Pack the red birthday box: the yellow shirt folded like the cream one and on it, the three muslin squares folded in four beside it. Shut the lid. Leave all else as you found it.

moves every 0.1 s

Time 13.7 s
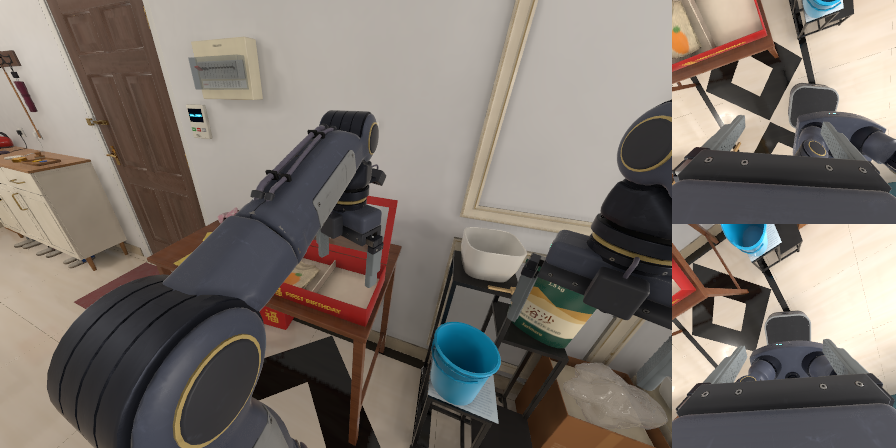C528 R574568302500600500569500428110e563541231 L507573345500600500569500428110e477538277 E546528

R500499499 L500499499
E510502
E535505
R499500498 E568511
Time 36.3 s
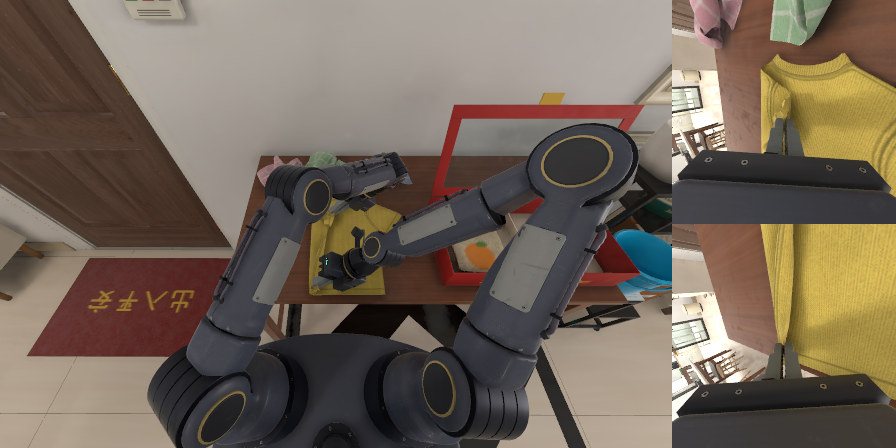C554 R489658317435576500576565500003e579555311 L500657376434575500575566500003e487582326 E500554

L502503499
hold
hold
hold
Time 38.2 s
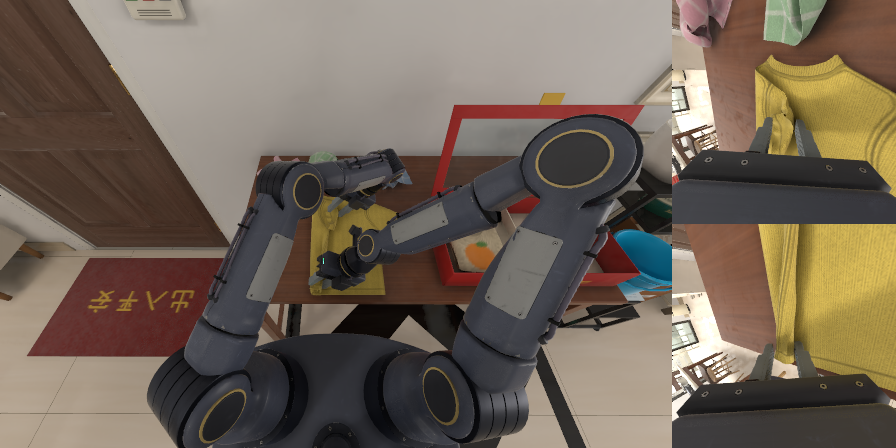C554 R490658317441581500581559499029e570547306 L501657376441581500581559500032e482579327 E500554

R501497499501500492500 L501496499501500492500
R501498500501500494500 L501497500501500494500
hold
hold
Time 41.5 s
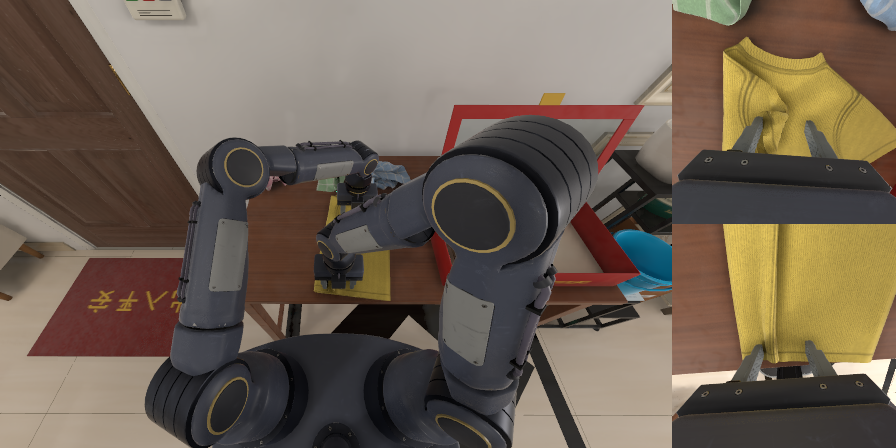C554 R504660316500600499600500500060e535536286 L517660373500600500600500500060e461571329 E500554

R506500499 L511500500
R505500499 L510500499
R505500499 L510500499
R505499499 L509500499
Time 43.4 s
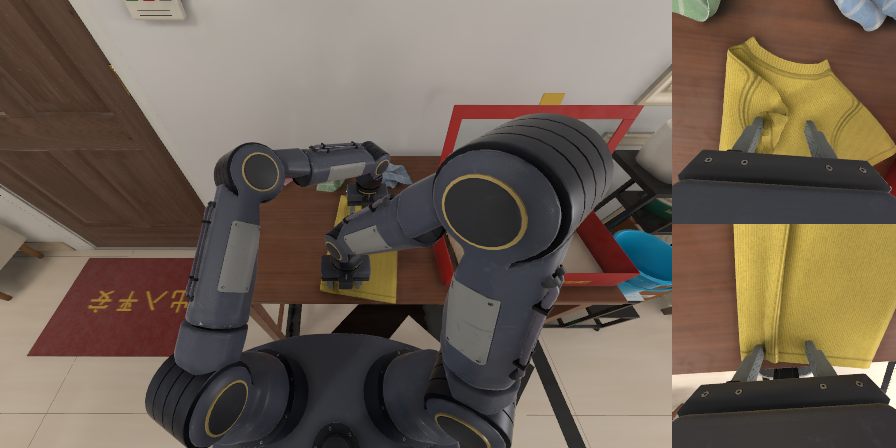C554 R508661316500600500600500502060e537536286 L524661374500600500600500502060e467574329 E500554

R497500499500496500500 L494500500500496500500
R495500499500495500500 L490500501500496500500
R494500500500495500500 L486500502500495500500
R493499500500495499500 L483500502500495500500
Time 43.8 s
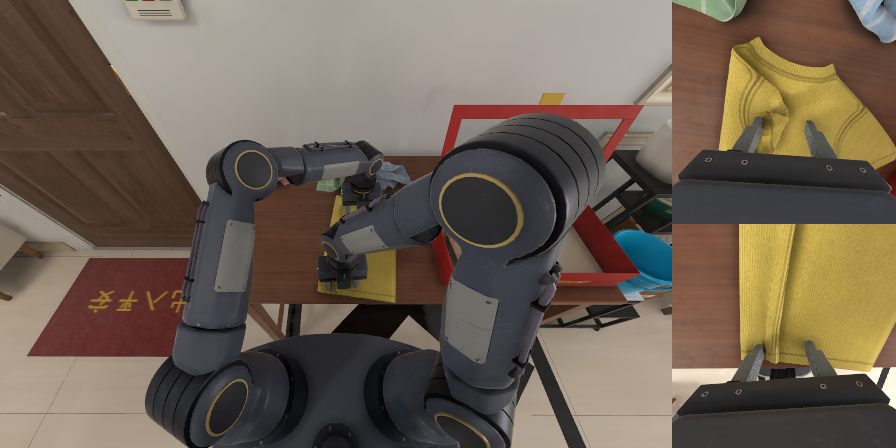C554 R506661317500600500600500509060e537536287 L520661375500600500600500509060e464572329 E500554

R492499500501496500500 L481500502500496500500
R491500500501496500500 L481500502500496499500
R492500500500496500500 L482500502500496499500
R492500500500497500500 L483500501500497500500
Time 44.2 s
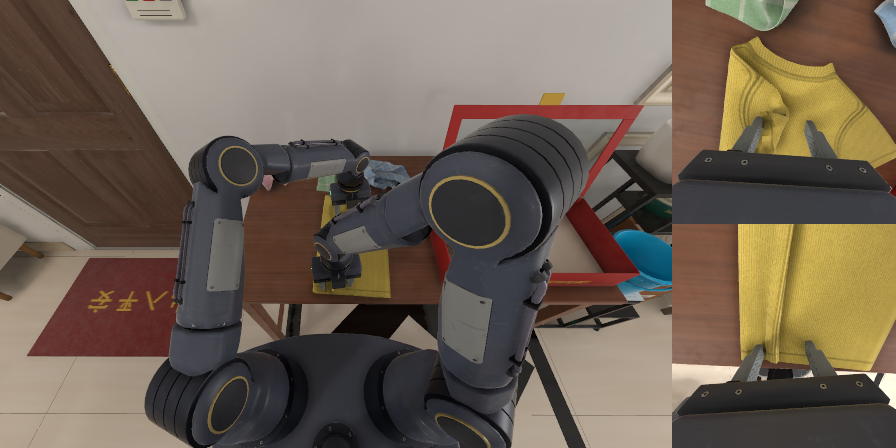C554 R503661317500600500599500515060e535537287 L512661376501600500599499515060e459570328 E500554

R494500500500498500500 L485500501500498500500
R495500500500498500500 L487500501500498500500
R495500500500498500500 L489500501500498500500
L493500500e493502501
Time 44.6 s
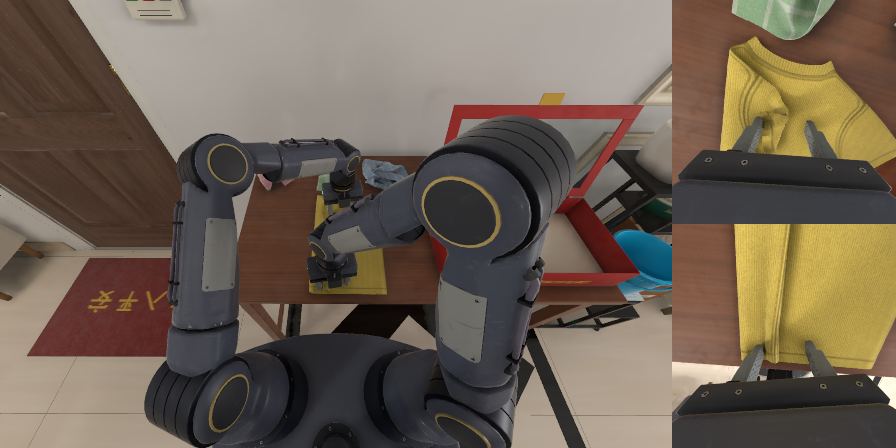C554 R500661317500600500598500518060e534538288 L507661376501600500598499517060e455569328 E500554

hold
R500499499
hold
hold
hold
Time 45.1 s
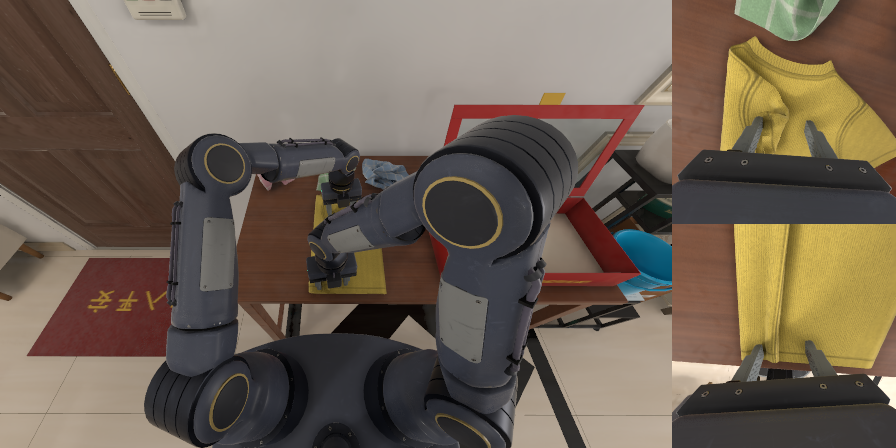C554 R500661317500600500598500518060e534537288 L506661376501600500598499517060e454569328 E500554

L499492498500502500500
L497484497500505500500
L494479495501508498500
L489479493501509496500
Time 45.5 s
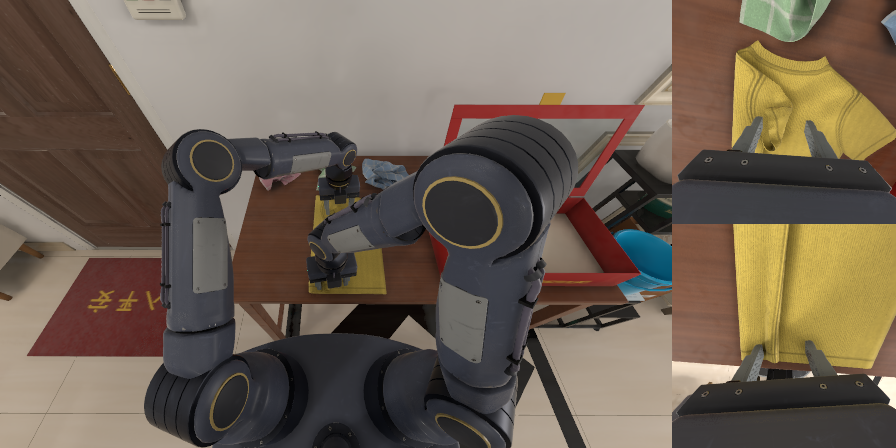C554 R500661317500600500598500518060e534537287 L504654375502600501600498509060e451566326 E500554

R500500499 L484483491500507492500
L482488491500506490500
L482493492500505491500
L487496493500503493500
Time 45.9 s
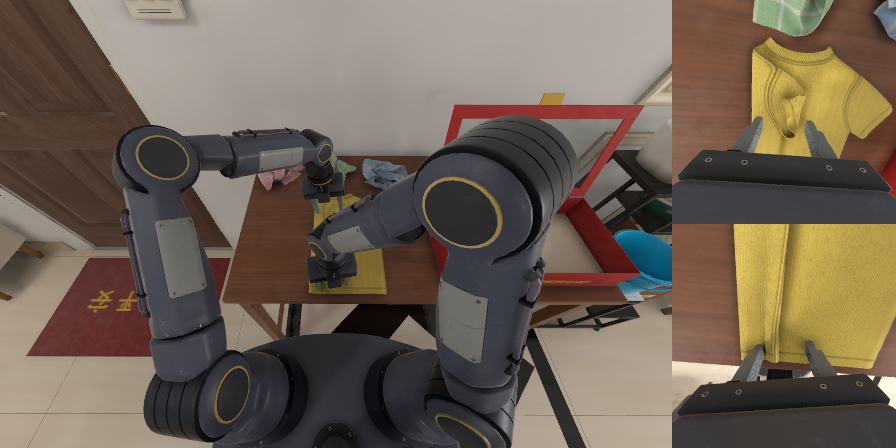C554 R500661317500600500598500518060e534537288 L498650372514599500599486501060e439562321 E500554

L493498496500502496500
hold
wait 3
L501500499
hold
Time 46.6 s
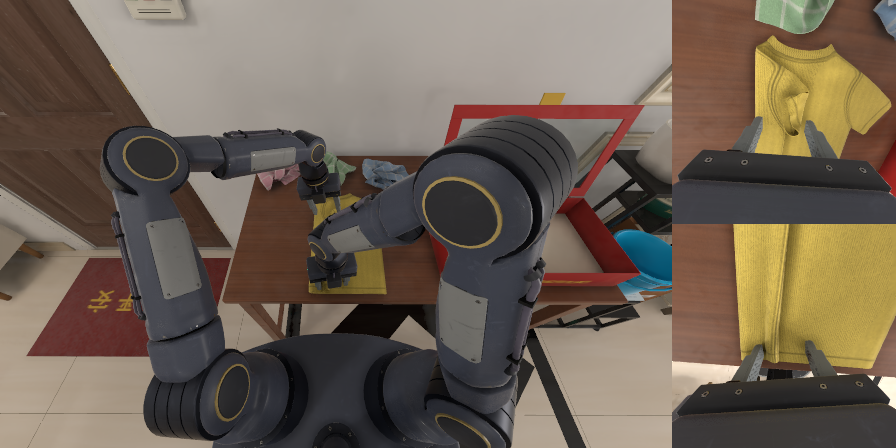C554 R500661317500600500598500518060e534537288 L496650371517599500599483500060e435561320 E500554

hold
hold
L503501501500501502500
L505504503501503504500
L506506504501504504500
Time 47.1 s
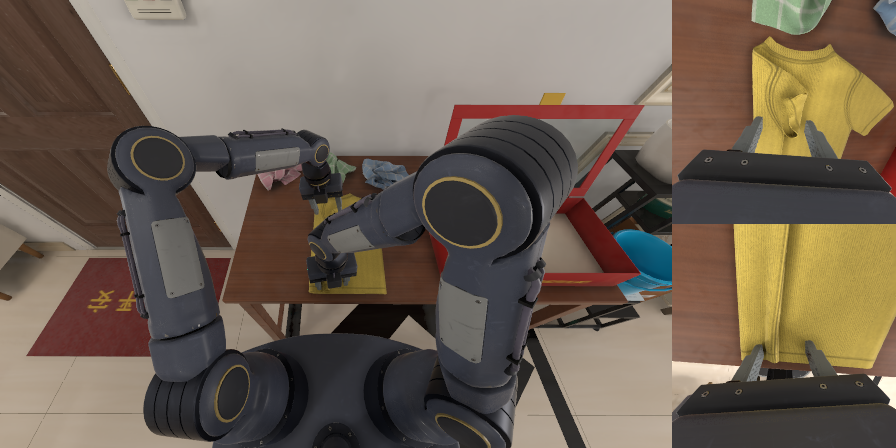C554 R500661317500600500598500518060e534537288 L497651372515599500599485498060e438562321 E500554

L505506504500504505500
L506506504500504506500
L507506504501505507500
L506507503501506507500
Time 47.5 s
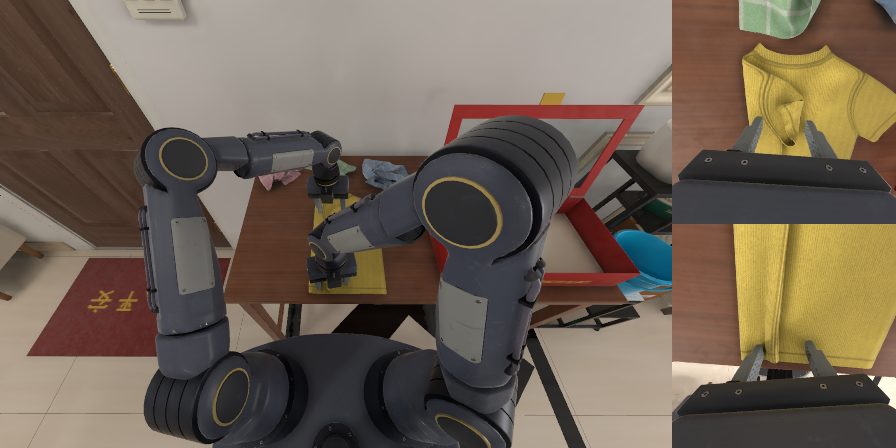C554 R500661317500600500598500518060e534537288 L500654374506600500599494491060e444565324 E500554

L506508502501505506500
L505510502501503504500
L504510501
L504508501
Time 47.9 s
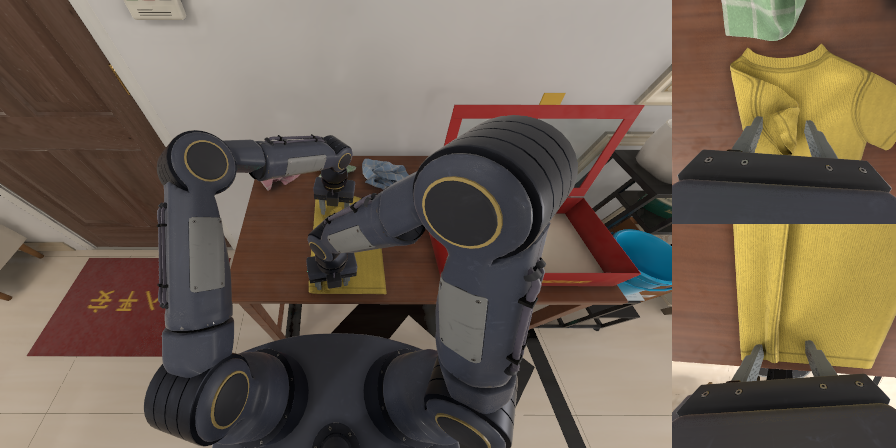C554 R500661317500600500598500518060e534537288 L502658375500600500599500486060e449567326 E500554

L507504500500500500500
L511501498
L515499496
L518498495e510505503
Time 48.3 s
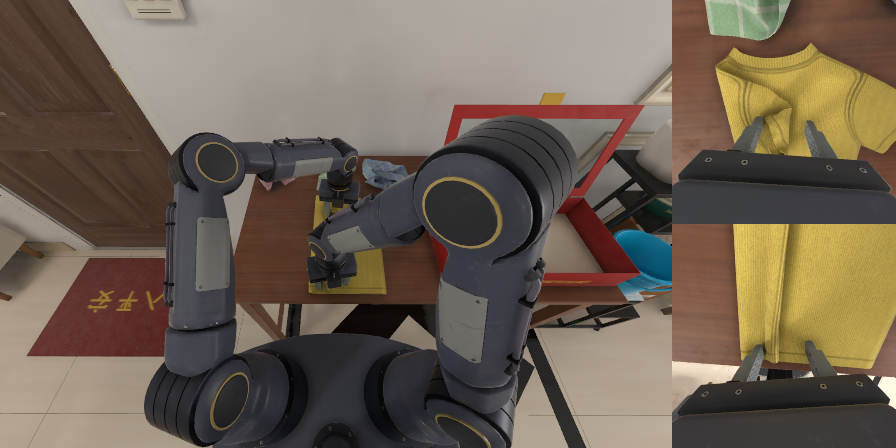C554 R500661317500600500598500518060e534537288 L506659375500600500599500486060e452568327 E500554

L519499495
L519500496
L518499496
L517499496
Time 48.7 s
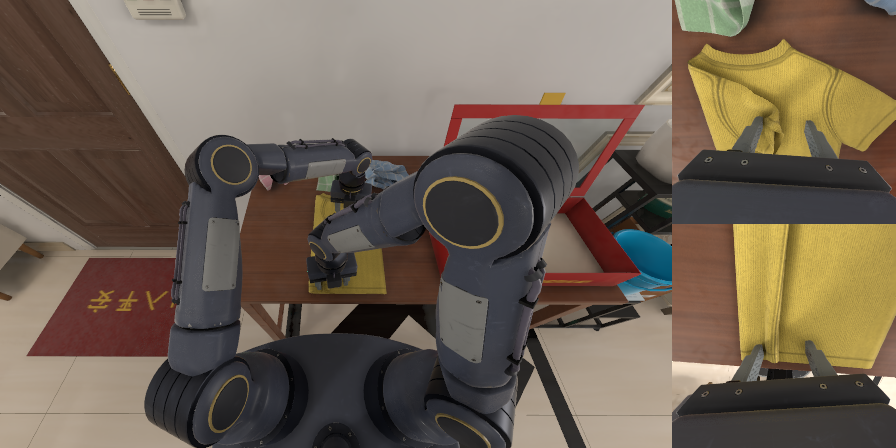C554 R500661317500600500598500517060e534537287 L514659373500600500599500486060e458570328 E500554

L515499497
L514499498
L513500497
L511500497
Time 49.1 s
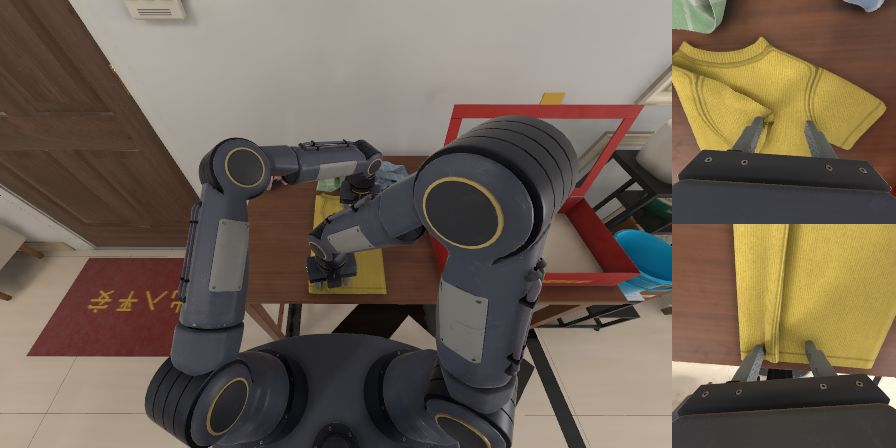C554 R500661317500600500598500518060e534537287 L520659372500600500599500486060e462571328 E500554

L510499498
L509499498
L508500498
L505500499
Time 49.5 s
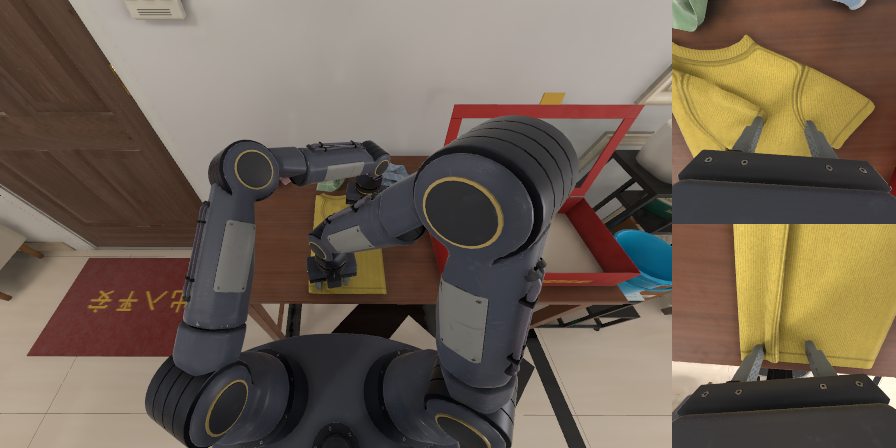C554 R500661317500600500598500518060e534537287 L524659372500600500599500486060e465572328 E500554

hold
L500499499
hold
R500499499500500500491 L500498499500500500491
R500497499500501500500 L499496499
R500494499 L499494499
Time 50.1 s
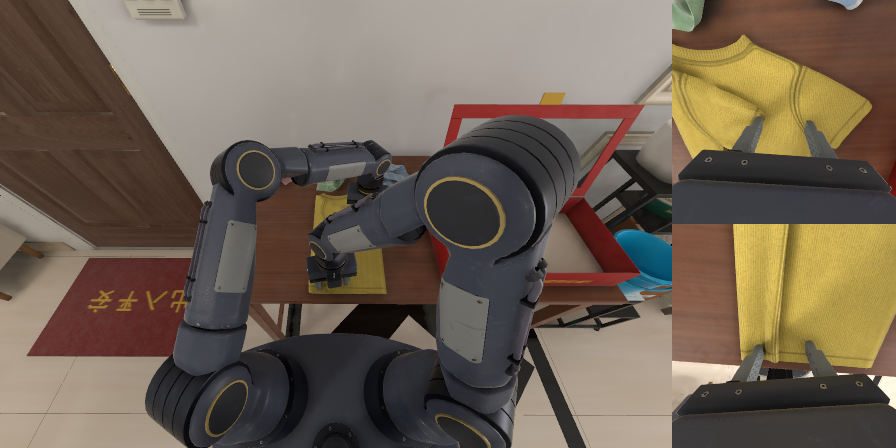C554 R500660317500600500599500517060e534537287 L525659372500600500599500486060e466572328 E500554

R500492499500501500500 L499492499500499500500
R500492500500501500500 L499492499500499500491
R501492500500502500491 L499492499500499500491
R501492499500502500500 L498492499500499500491
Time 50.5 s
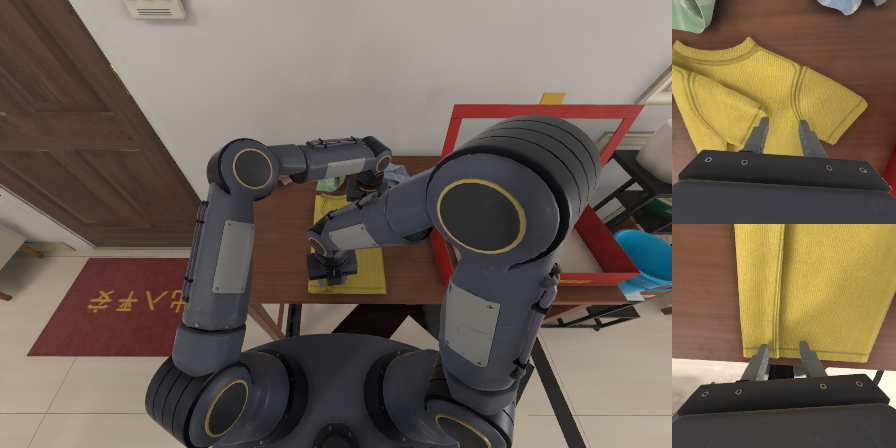C554 R500657317500600500599500515044e536536286 L524656372500600500599500487042e465571328 E500554

R501491499500502500491 L498490499500498500491
R502491499500502500500 L497490499500498500491
R502490500500502500493 L497490500500499500493
R503490499500502499500 L496490499500499500500
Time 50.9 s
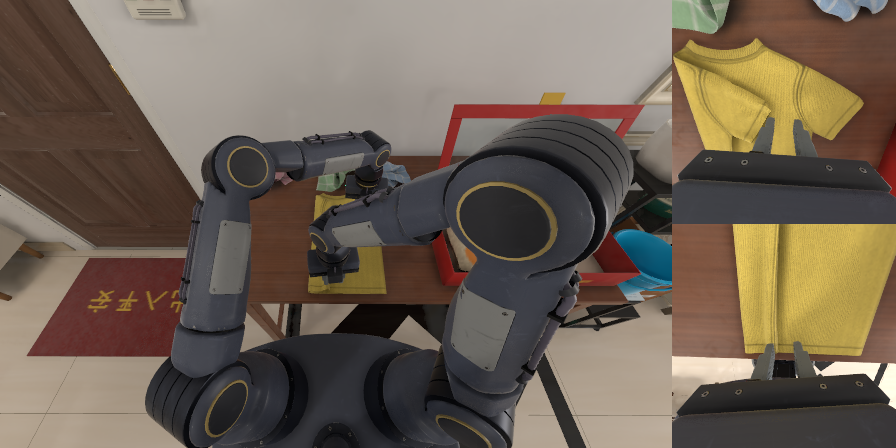C554 R501653317500600500599500512026e539535283 L523652372500600500599500489026e464569327 E500554

R503490500500502499500 L494490499
R505489500500502500500 L492490498500498500500
R511488501500502500500 L486489498500498500500
R518488501500502500500 L479488497501498500500e480490496
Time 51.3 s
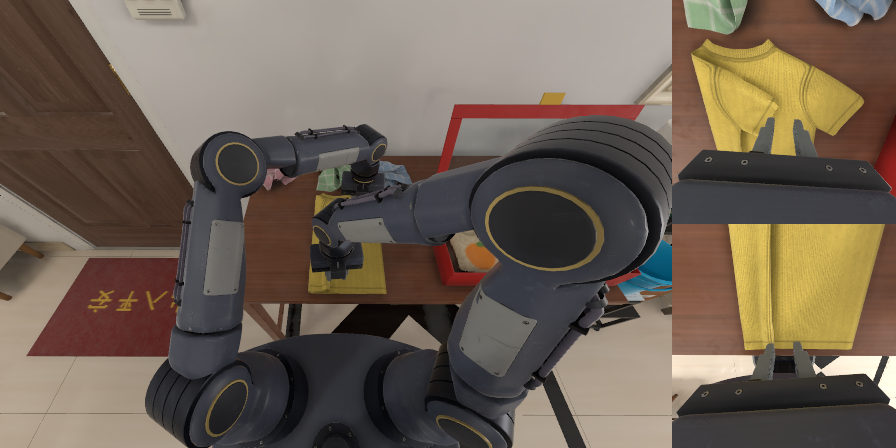C554 R504649318500600500600500509026e543533281 L519647371500600500600500492026e461565325 E500554

R524487502500502500500 L471488495500498500500
R530486504500503500500 L464487493500498500500
R537485506 L458486491500498500500
R540486507500502500500 L454486489
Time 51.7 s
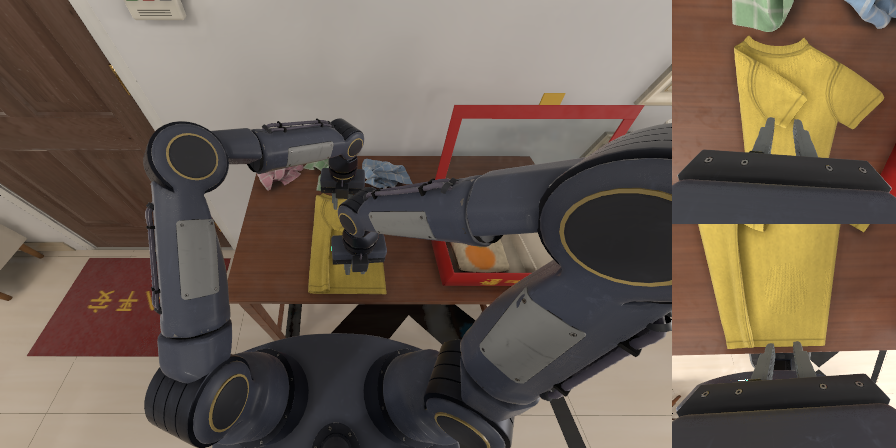C554 R517643320500600500600500506026e555531276 L505642369500600501600500495026e448559320 E500554

R543486509500503500500 L452487488500498500500
R543488510500503499500 L455489486500497501500
R538490512500503499500 L463491484499497501500
R531493513 L472494482499498500500
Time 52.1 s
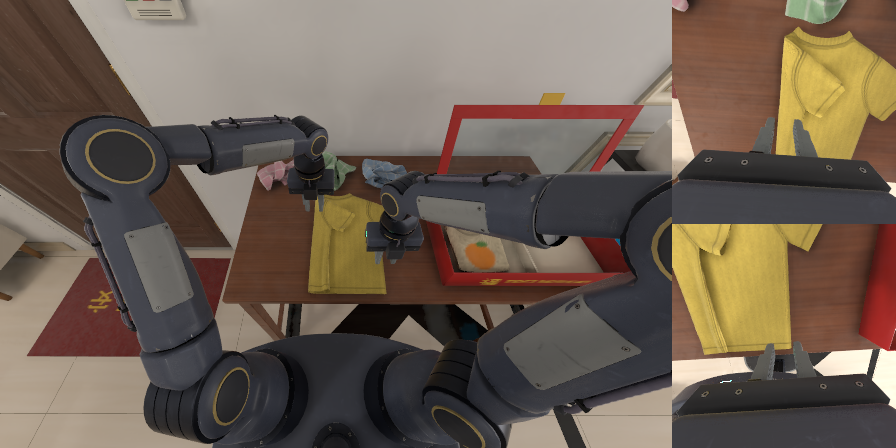C554 R534638325500600500600500501026e566531272 L486638363500600500600500498026e435551310 E500554

R523496518500502499500 L485497479
R515498524 L496498474e491492486
R510500533 L503499466
R508500541 L506499459
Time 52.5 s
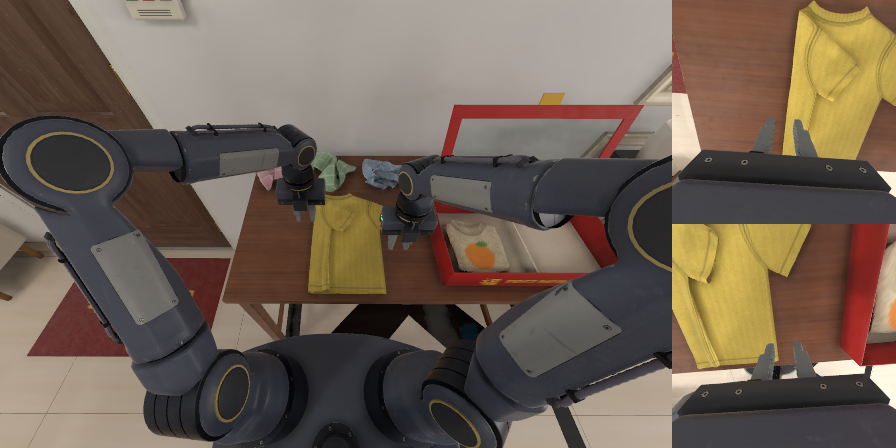C554 R541637333500600499600500500026e565532277 L482637354500600500600500499026e430547303 E500554

R507499547501500500500e481508533 L508499454
R507499548 L510499454
R506499543 L510500460
R505500537 L511500465
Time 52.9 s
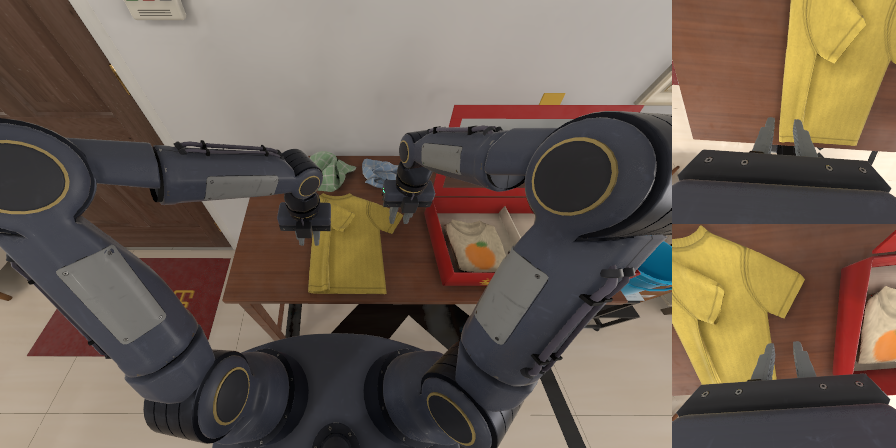C554 R545637355500600500600500500026e558536290 L487637334500600500600500499026e431541294 E500554

R505500529 L513500472
R505501521 L515500480
R504502517 L517502486
R504504515 L519504487
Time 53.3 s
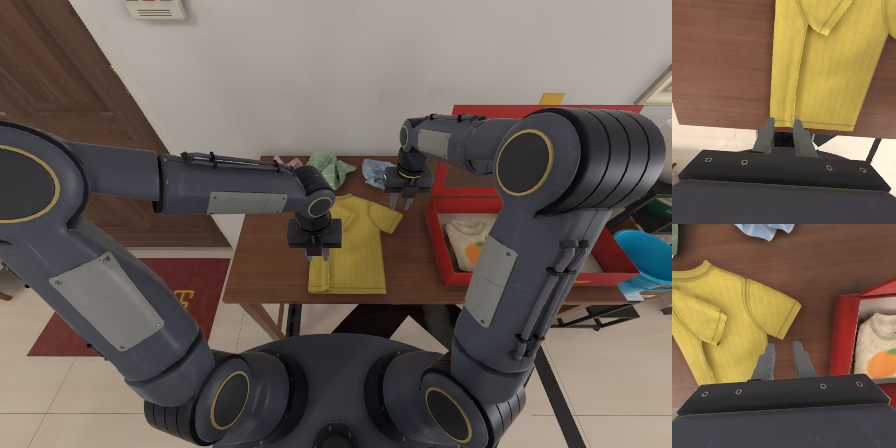C554 R547638366500600500600500500026e556540298 L493638325500600500600500499026e433540292 E500554

R504506513 L522506488
R503507511 L524507489
R503508510 L525508491
R503509509 L525509492e519507517
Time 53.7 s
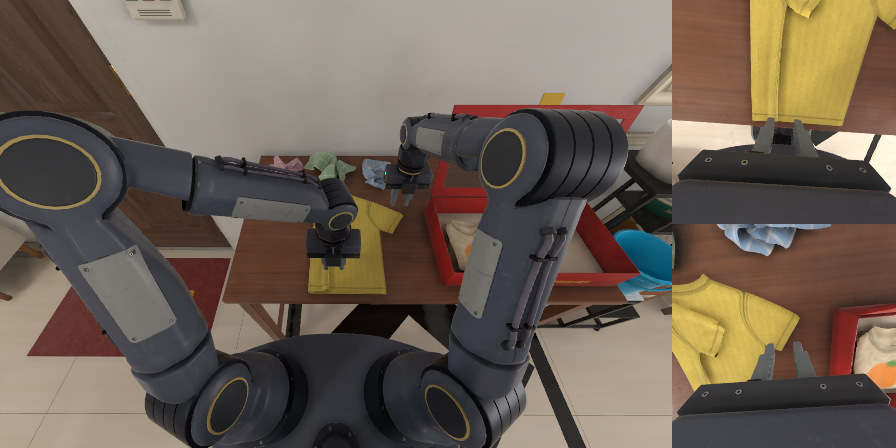C554 R548641371500600500600500500026e556543303 L503641320500600500600500499026e441541297 E500554

R502508508 L526509493e520507517
R502508506 L525508494e521507514
R502508504 L524508494
R502508503 L522508496
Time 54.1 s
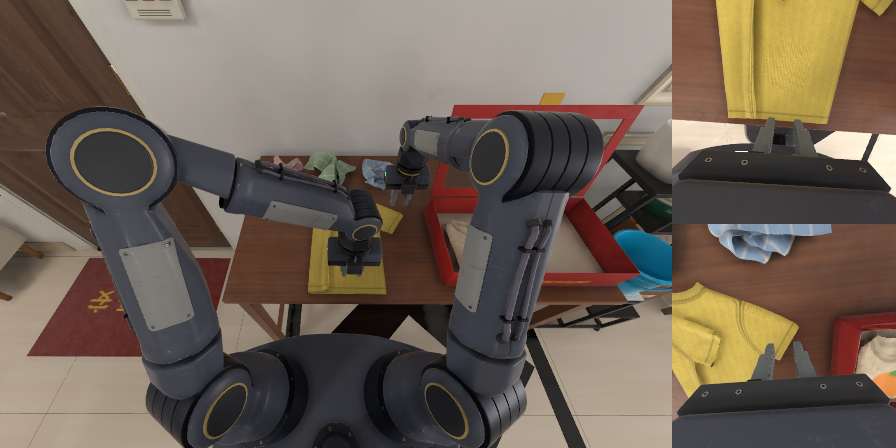C554 R549645374500600500600500500026e555546307 L512644318500600500600500499026e450544303 E500554

R501507503 L521508496
R501507502 L521507497
R501507501 L520507497
R501507501 L520507498
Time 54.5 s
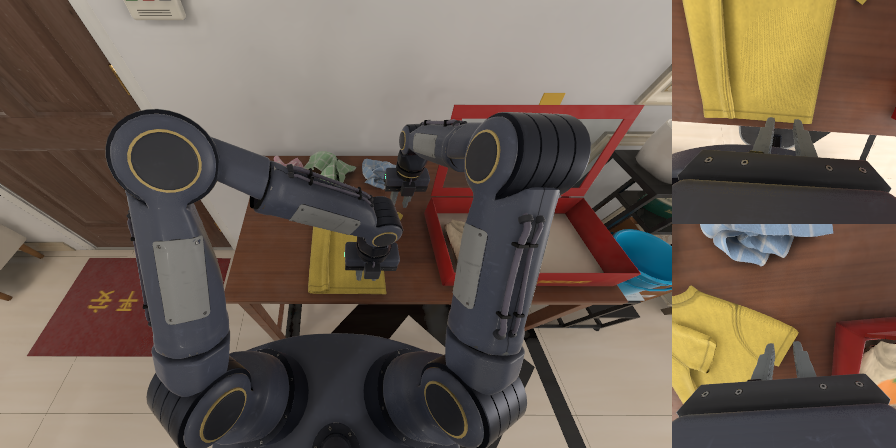C554 R550648375500600500600500500026e555548309 L523648317500600500600500499026e458546307 E500554

R500506500 L519507498
R500505500 L517506499
R500503499 L510503499
hold
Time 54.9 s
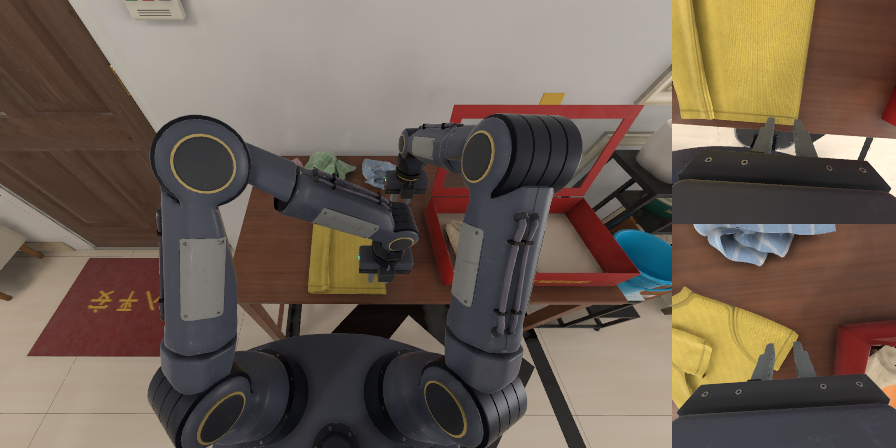C554 R550651376500600500600500500026e555549310 L529651316500600500600500499026e465549309 E500554

hold
hold
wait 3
R500498500 L499499499
hold
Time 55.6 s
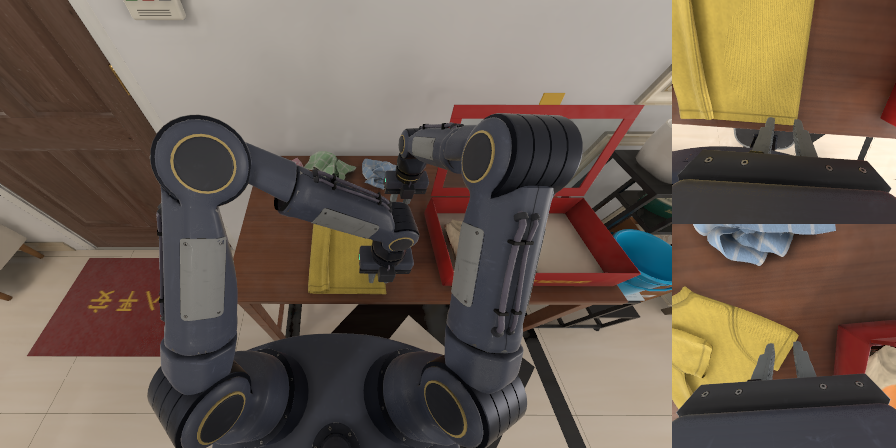C554 R550651376500600500600500500026e555549310 L529651317500600500600500499026e465549309 E500554

R499499499
hold
hold
R500503499 L500503499
R500506499 L500507499500499500500
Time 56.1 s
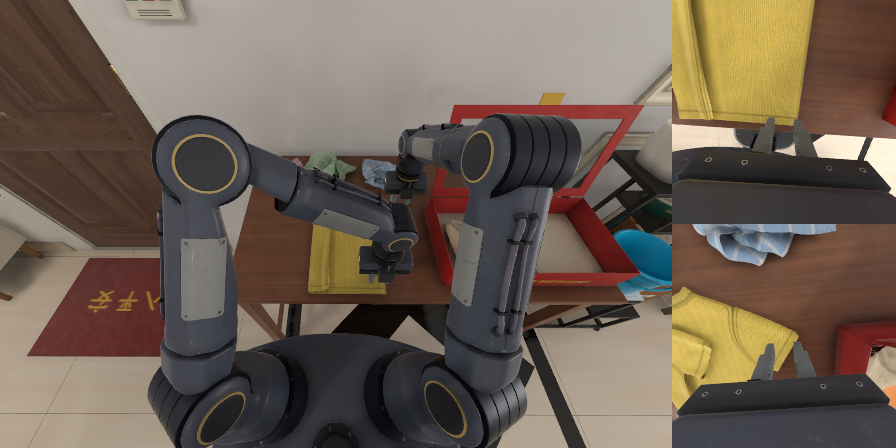C554 R550652376500600500600500500026e555549311 L530652317500600500600500499026e465549309 E500554

R500510499 L501511499
R500513499 L502513498
R500515499 L502514498e508508507
R500514499 L502514498e507508507
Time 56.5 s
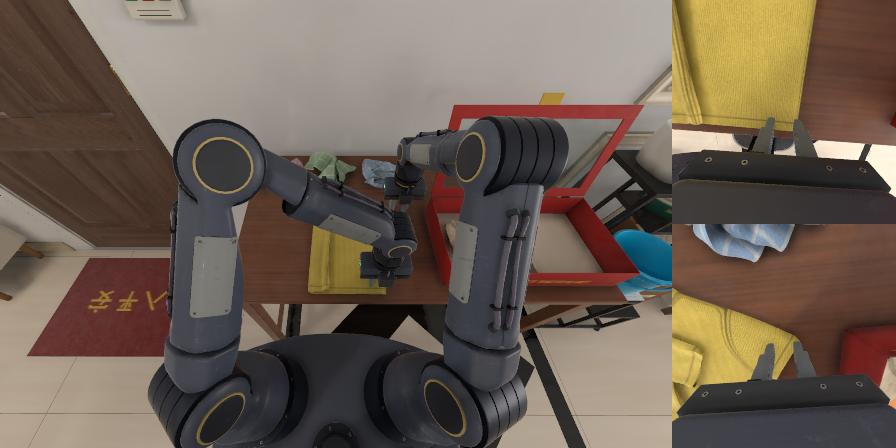C554 R550658376500600500600500500026e554551313 L530658316500600500600500500026e468551311 E500554

R499512499 L501512498e507507505
R499509499 L501509498e506505503
R500504499 L500504499e503502502
Le501501501
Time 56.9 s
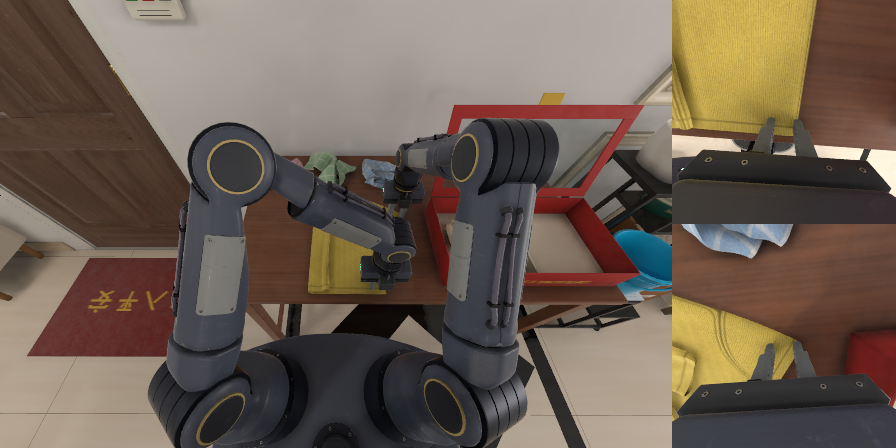C554 R550661376500600500600500500026e554553315 L531661316500600500600500500026e470553312 E500554

hold
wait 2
R499500499 L499501499
R499501499 L499502499
R500502499 L500502499
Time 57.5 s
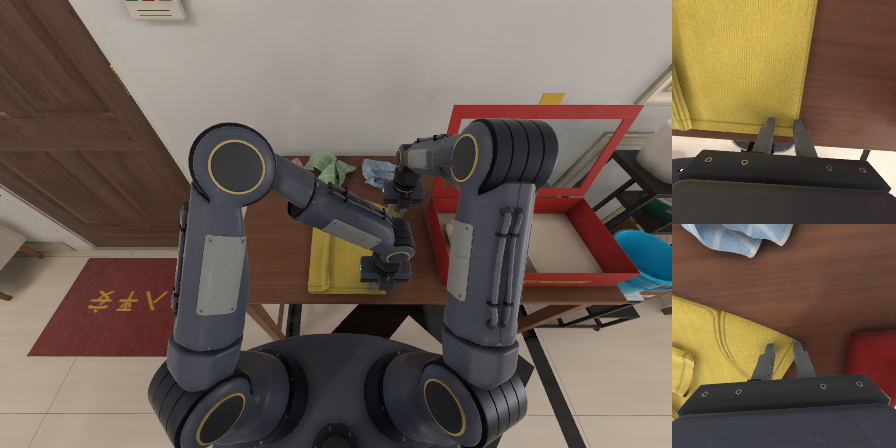C554 R550661376500600500600500500026e554553315 L531662316500600500600500500026e470553312 E500554

R500503499 L500502499
R499503499 L499502499
R500503499
hold
L500502499
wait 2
R499502499500500500491 L499502499500500500491
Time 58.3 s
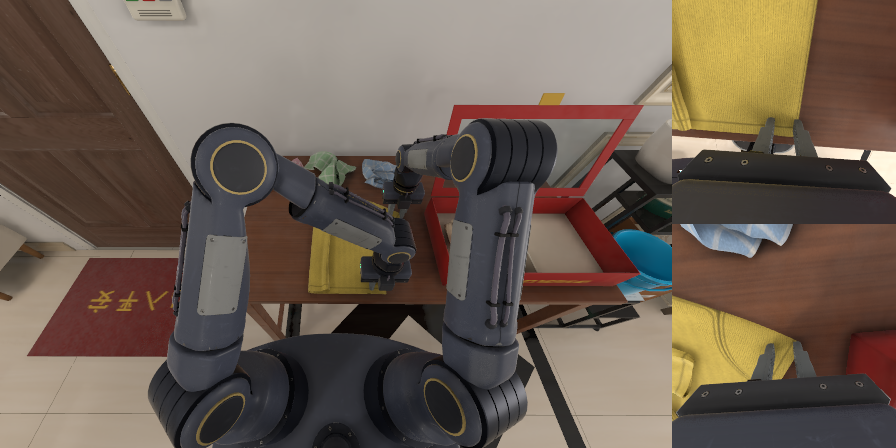C554 R550662376500600500600500500026e554553316 L531662316500600500600500500026e471553313 E500554

R498502499 L498502499
R497502499 L497502499
R496502499 L496502499
R496502498 L497502499500500500492
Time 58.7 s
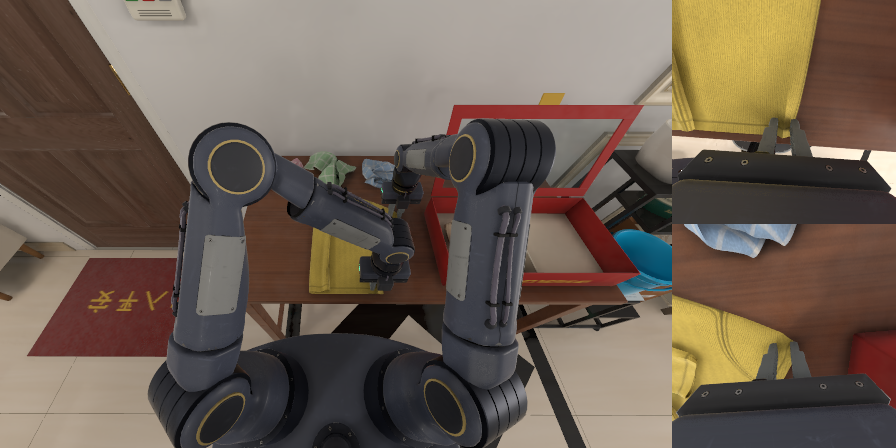C554 R549662376500600500600500500017e554553316 L530662316500600500600500500011e470553313 E500554

R497502498500500500492 L496501499
R497502498 L497502499500500500496
R497502499500500500496 L496502499
R496502499 L496502499500500500497
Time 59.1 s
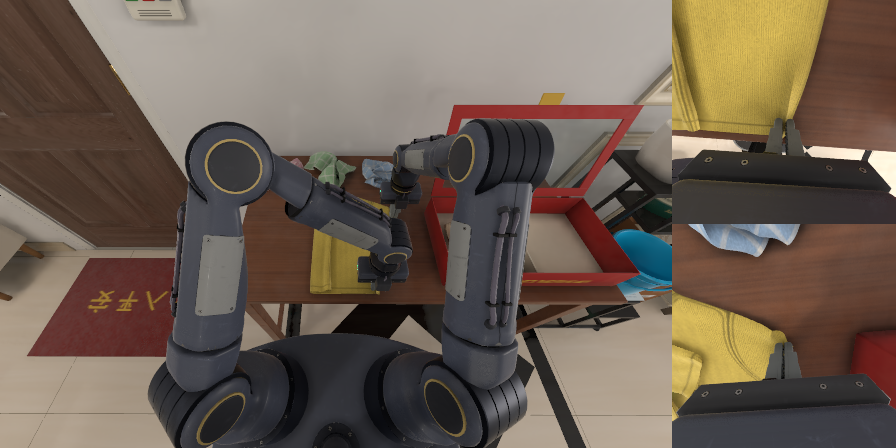C554 R548662376500600500600500500001e553553315 L529662316500600500600500500003e470553312 E500554

R496502499500500500497 L496502499
L496502499
hold
hold
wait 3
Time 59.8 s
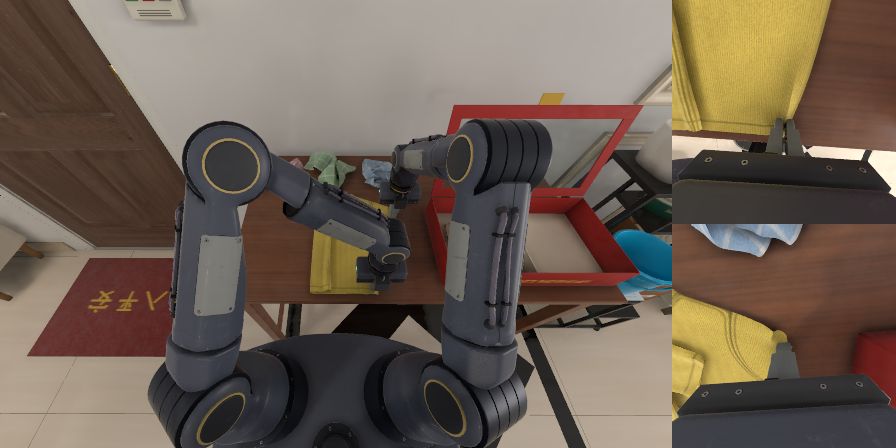C554 R548662376500600500600500500000e553553315 L528662316500600500600500500003e469553312 E500554

R499497499
R498495499
R498494499
R499493499499500501500
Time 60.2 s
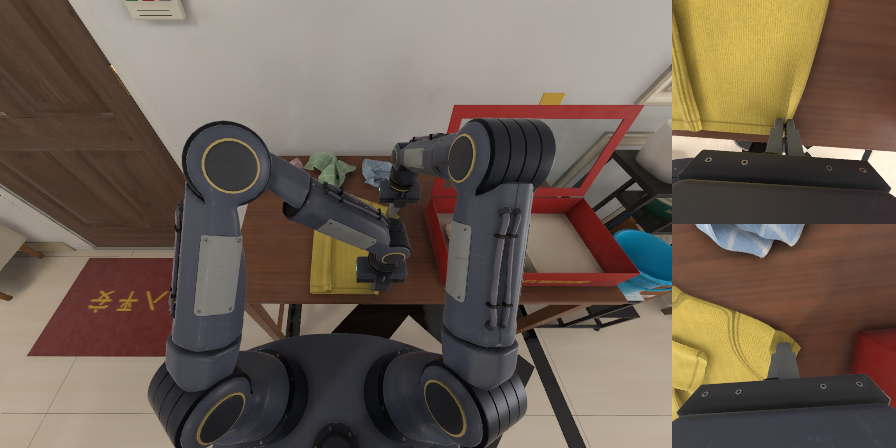C554 R547660376500600500600500500000e553553315 L528662316500600500600500500003e469553312 E500554

R500494499
R500497499500500500500
hold
hold
R500498498500500500534
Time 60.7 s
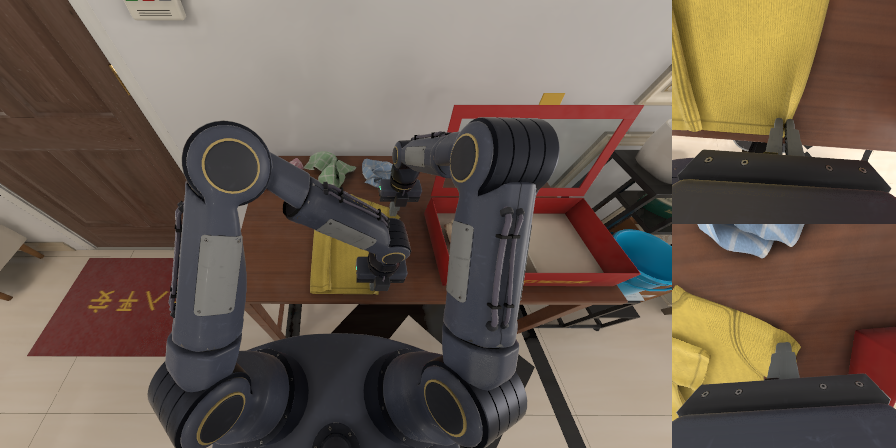C554 R548659376500600500600500500000e553552314 L528662316500600500600500500003e469552312 E500554

R500496497
R500495496501500499500
R501495496
R500497497
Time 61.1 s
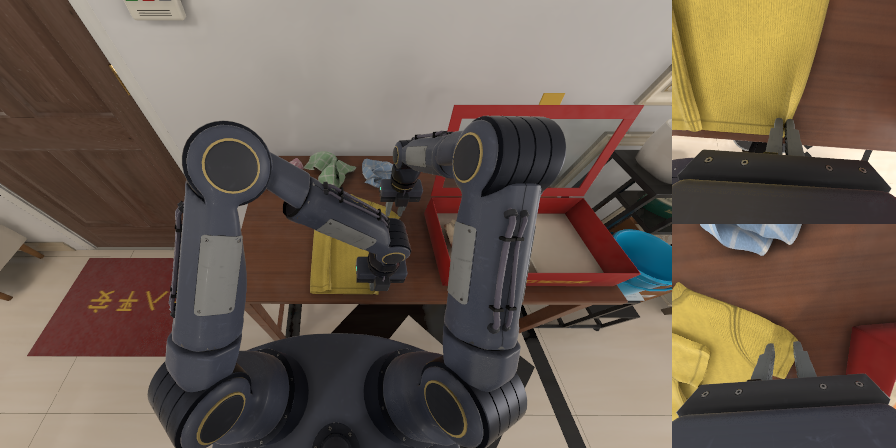C554 R548658375500600500600500500026e553551313 L528662316500600500600500500003e469552312 E500554

hold
hold
hold
R499501498
R498503497
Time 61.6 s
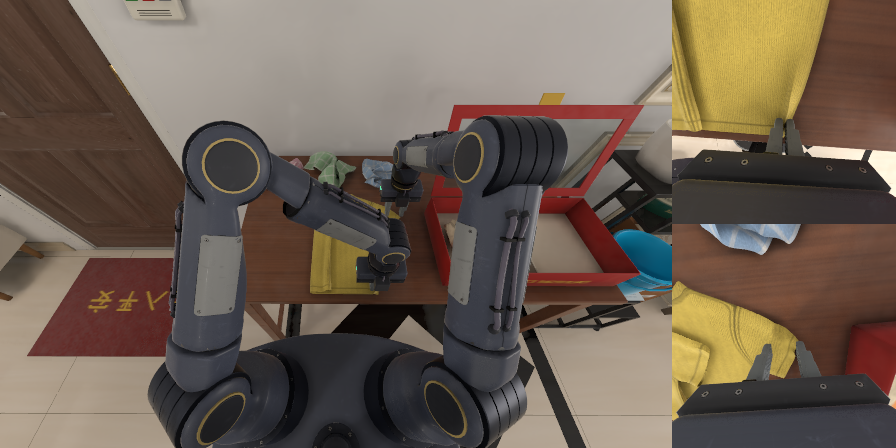C554 R548658374500600500600500500034e553550312 L528662316500600500600500500003e469552312 E500554

R496505497
R495507497
R496506497
R497504497
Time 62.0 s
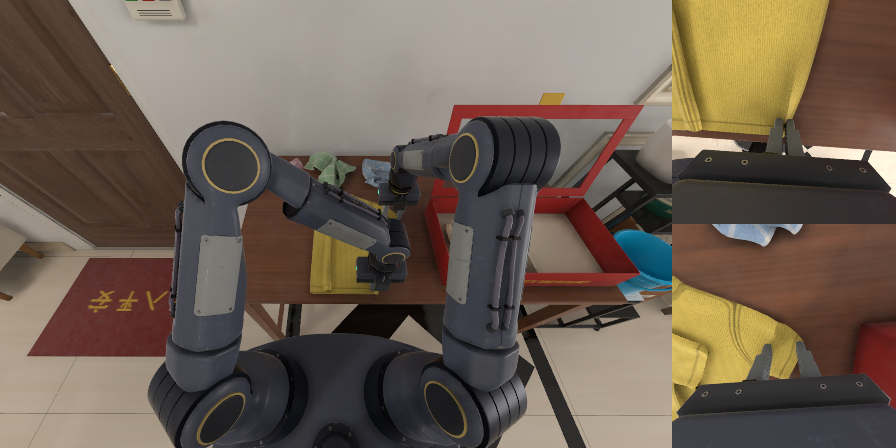C554 R547660373500600500600500500034e552551313 L528662316500600500600500500003e469552312 E500554

hold
hold
hold
R499500499
R499501499
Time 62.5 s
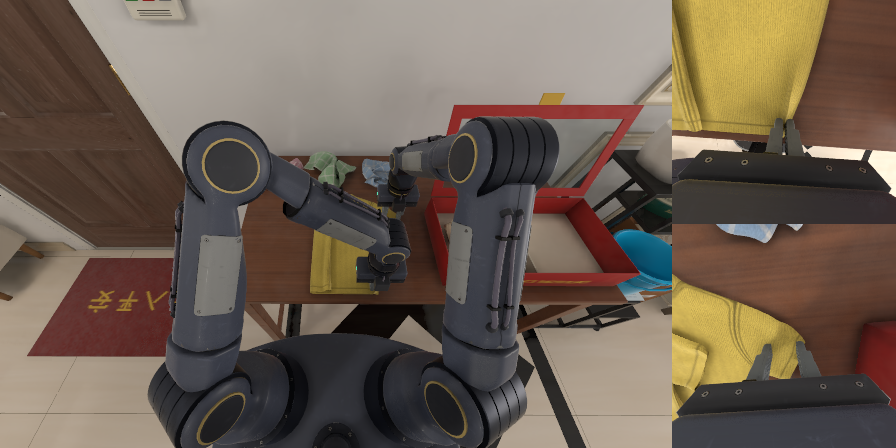C554 R546661373500600500600500500034e552551313 L528662316500600500600500500003e469552312 E500554

R499502499
R500502499
R500502499
R500502499
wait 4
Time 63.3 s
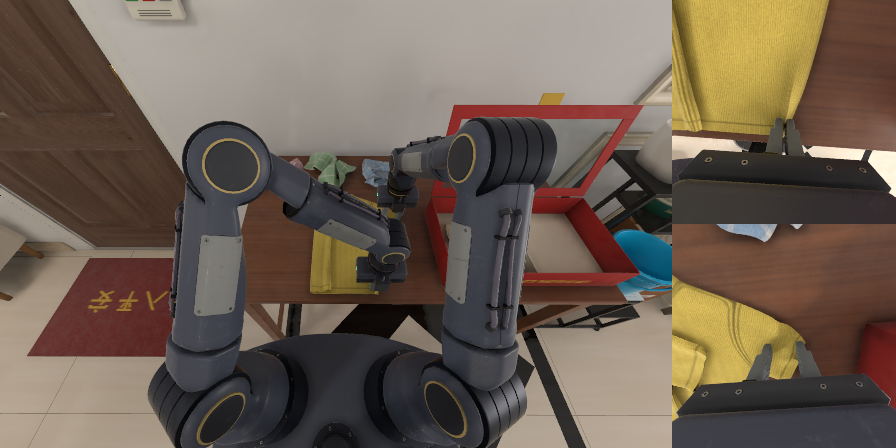C554 R546662373500600500600500500034e552552314 L528662316500600500600500500003e469553312 E500554

R499502499499500500491
R498502499
R496502499
R495502499
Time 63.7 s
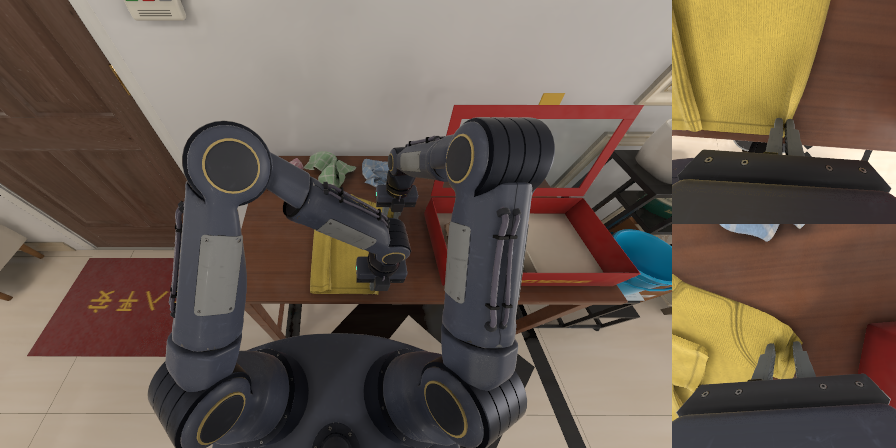C554 R545662373500600500600500500025e552552314 L528662316500600500600500500003e469553312 E500554

R496502499500500500491
R496502499
R496502499500500501493
R495502499
